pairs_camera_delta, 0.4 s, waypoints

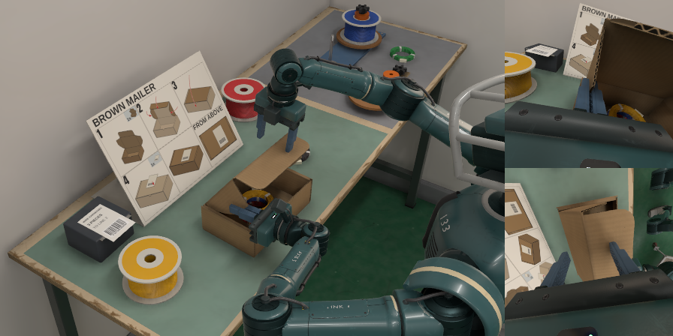R 54 -68 1502, -9 73 68, 83 43 -35, 70. L -38 94 1470, -83 -31 46, 55 -54 63, 2. Base. Camera 1121, 1 -77 -63

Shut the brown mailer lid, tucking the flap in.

R: position x=-7 y=+26 z=+25 rotation rx=-3.5 ry=+2.8 rz=-3.5 grip=-22 | L: position x=+1 y=-3 z=+0 rotation rx=-0.9 ry=+0.0 rz=+0.4 grip=-2
